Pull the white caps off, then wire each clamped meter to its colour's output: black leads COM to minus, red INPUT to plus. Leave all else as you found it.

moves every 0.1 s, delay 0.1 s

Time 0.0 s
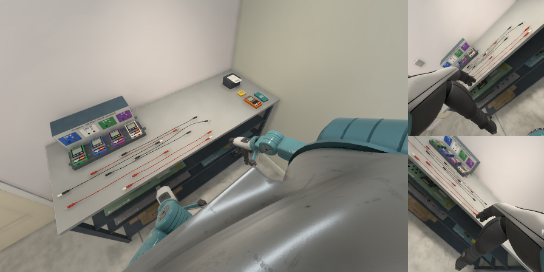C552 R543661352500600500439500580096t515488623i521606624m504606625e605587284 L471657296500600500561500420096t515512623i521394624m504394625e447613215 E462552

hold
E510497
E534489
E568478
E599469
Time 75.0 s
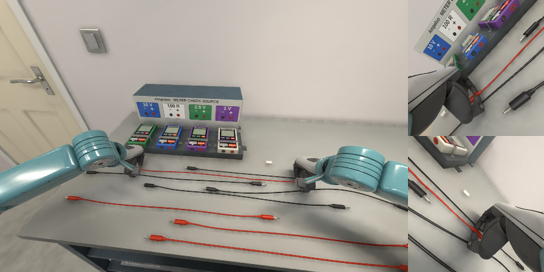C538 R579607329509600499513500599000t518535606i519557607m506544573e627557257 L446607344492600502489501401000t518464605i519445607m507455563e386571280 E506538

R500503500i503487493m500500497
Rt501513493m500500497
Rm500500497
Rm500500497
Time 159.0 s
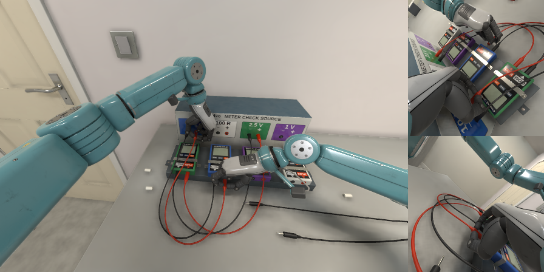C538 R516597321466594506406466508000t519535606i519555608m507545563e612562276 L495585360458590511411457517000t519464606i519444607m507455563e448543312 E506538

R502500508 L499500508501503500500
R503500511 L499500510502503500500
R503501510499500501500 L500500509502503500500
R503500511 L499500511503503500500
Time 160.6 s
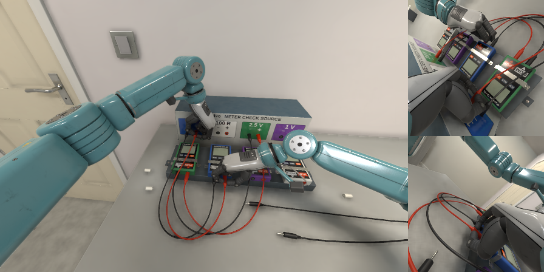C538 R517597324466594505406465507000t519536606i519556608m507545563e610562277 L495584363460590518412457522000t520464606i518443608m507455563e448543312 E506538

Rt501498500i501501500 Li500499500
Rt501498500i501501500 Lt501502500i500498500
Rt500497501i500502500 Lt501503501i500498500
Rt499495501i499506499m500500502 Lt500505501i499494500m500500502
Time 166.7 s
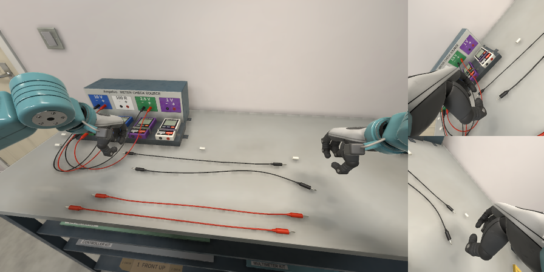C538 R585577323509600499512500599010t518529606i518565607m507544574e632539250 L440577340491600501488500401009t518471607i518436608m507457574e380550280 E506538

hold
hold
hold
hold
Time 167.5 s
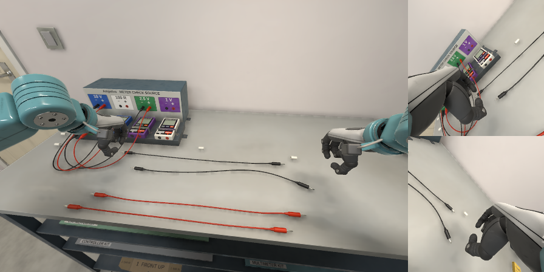C538 R585583323509600498523500597010t518529606i518565607m507544574e630542254 L441582341491600501486500401009t518471607i518436608m507457574e381553280 E506538

R496538501500523500500 L505539509500504500500
R497527500500516500500 L503528506
R498517500500510500500 L502517504501502500500
R499508500500505500500 L501508501
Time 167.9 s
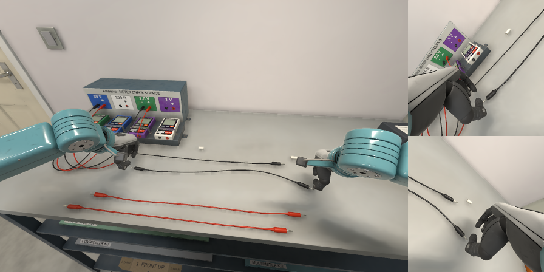C538 R583597324507600495550500587010t518529606i518565607m507544574e626547261 L443597344491600501482500402009t518471607i518436608m507457574e381557280 E506538

hold
hold
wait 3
L500500501
R500500501
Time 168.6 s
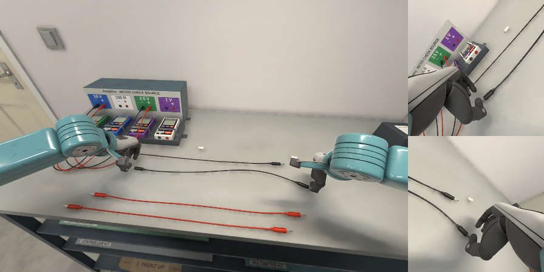C538 R583598324507600495552500585010t518529606i518565607m507544574e626547261 L443598345491600502481500402009t518471607i518436608m507457574e381558280 E506538

L500500501
hold
hold
R493510504500501499500 L508509498
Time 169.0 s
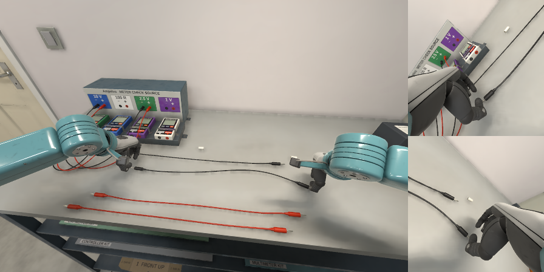C538 R583598324507600495552500585010t518529606i518565607m507544574e626547261 L443598345491600502481500402009t518471607i518436608m507457574e381558280 E506538

R487518507500502499500e488506517 L516517497499500500500
R487520507e489506515 L515519497
R493515505501501500500t500502500i500498500 L508515498t500497500i500503500
R497509502t500505500i501495500 L503509498t500495500i501505500
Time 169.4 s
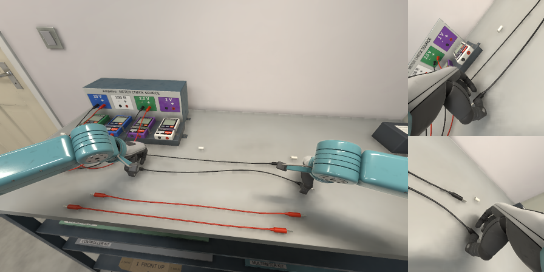C538 R579605326508600495554500584010t518530606i518565607m507544574e622550267 L448605344491600501481499402009t518470607i518436608m507457574e384562282 E506538

R499504500 L501504500i501505500
Ri501495500 Li501505500
R500501500i500496500 L500501500t500498500
Ri500496500 Li500505500
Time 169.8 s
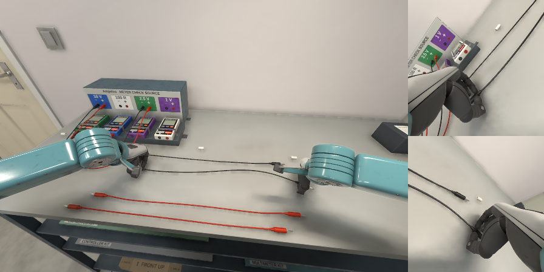C538 R578606327508600496554499584002t518534606i519559608m507544574e622551267 L449606344491600501481500402002t518466607i519442608m507457574e385562282 E506538

Rt500499500i500498500 L500501500t500500498i500503498
R500502500t500503498i500496498m500500499 L500502500t501494496i501507496m500500497
Rt501509495i502492495m500500497 Lt502488492i503511492
Rt501513493i502488493 Lt502487493i503511493m500500497
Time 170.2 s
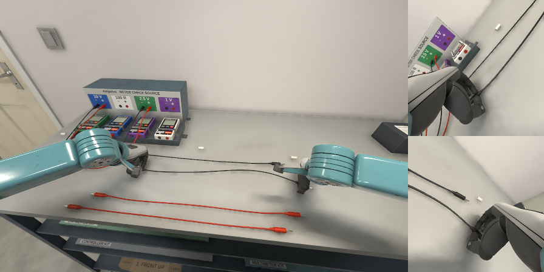C538 R579607327508600496554499584000t518535605i519557607m507544573e622551267 L449606344491600501481500402000t518465605i519444607m507456572e385562282 E506538

Ri502489494m500500497 Lt501487494i502513493m500500497
Rt501513494i500487493m500500497 Lm500500497
Ri497489494m500500497 Lm500500497
Rt503513494m500500497 Lm500500497
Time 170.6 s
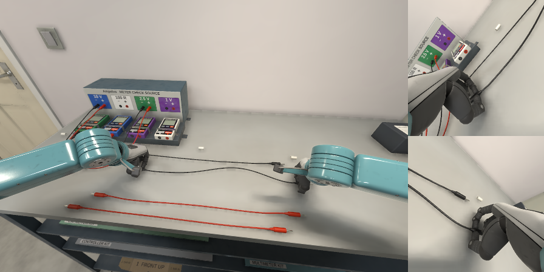C538 R578607327508600496554499584000t516536605i522555607m507544569e622551267 L449606344491600501481500402000t518464605i521444608m507456569e385562282 E506538

Rt504513494i499488493m500500497
Lm500500497
R501492500t504513493m500500497 L501492500
R500474500 L501474500t502487493i500513491m500500497
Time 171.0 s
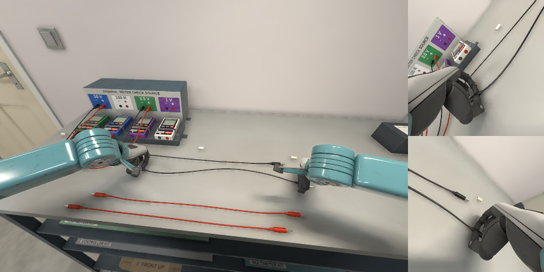C538 R578606327508600496554499584000t517536605i519556608m507544566e622550267 L449605344491600501481499402000t517464605i521444608m507456566e384562282 E506538

R499460500500499500500 L501460500500501500500e499483506
R499456498500498500500m500501498 L501457498500502500500e499481506
R498461497499494500500 L501462497500505500500t503488494i501514491m500499499
R496468495499488500500 L502468494500509500500
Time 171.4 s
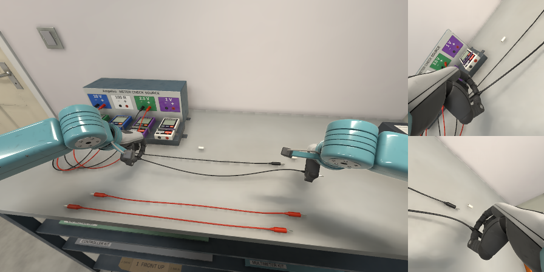C538 R578588326508600496551500586000t518536605i519556608m507545563e623543266 L449588343492600502478500403000t517464605i520444608m507456564e384555284 E506538

R494475492499482501500e509487486 L503476490499513500500
R493482489499476502500e513490479 L505483487499517499500
R492487488499472502500 L506487486499521499500
R492490487499469501500 L505489485498523499500
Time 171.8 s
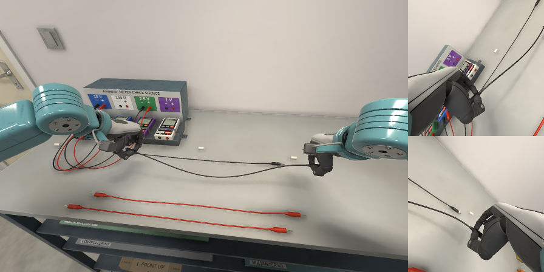C538 R575580322508600497520501598000t518536605i519556608m507545563e628540259 L451581338493600503455499411000t519464606i519445608m507455563e381551282 E506538

R491490487499469501500 L505490485498523499500
R491490486499469502500 L505490484499523499500
R492490487499469502500 L506490484499523499500
R492490487499469502500 L505490484498523499500
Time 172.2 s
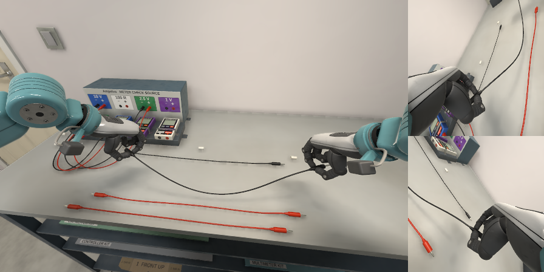C538 R571576316507600499474503597000t518536605i519556608m507545563e632540250 L453576331495600503428498431000t519465606i519445608m507455563e379550278 E506538

R491490487499469502500 L505490485498523499500
R491491486499468502500 L505490484498523499500
R492490486499468501500 L506491484498523499500
R492490487499469501500e500498500 L506491484499523499500
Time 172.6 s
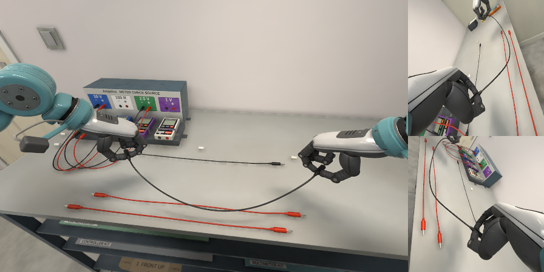C538 R567572311504600501434502575000t518536605i519556608m507545563e633540246 L455572324497600502409498459000t519465606i519445608m507455563e379549278 E506538

R491490487499469501500e499496503 L506490485499523499500
R491490487499468502500 L505490485498523499500
R492491487499469502500 L505490485498522499500
R492492488499470501500 L505491485498521499500
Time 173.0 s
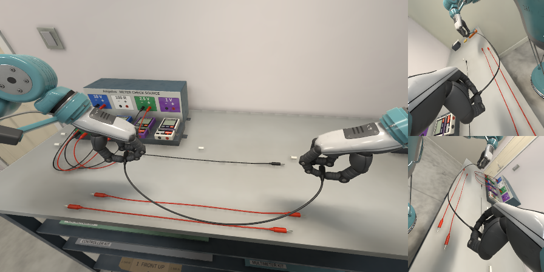C538 R563568305502600501408501538000t518536605i519556608m507545563e632539248 L458568318499600501400499491000t519465606i519445608m507455563e381549282 E506538

R493492490499475501500 L504492488499518499500
R495495493499483501500 L503495492499513500500
R498497496499491500500t502513494i502487491 L502497495499507500500
R499499498
